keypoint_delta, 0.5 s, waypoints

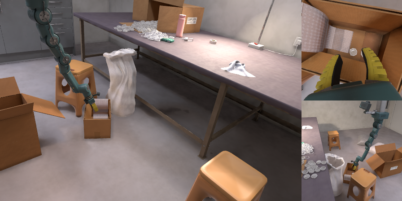R -371 1033 1568, 29 93 22, 61 0 -79, 56. Base. Camera 1243, 6 50 87, 99 -11 0

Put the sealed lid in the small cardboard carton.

R503468502497503491491503498
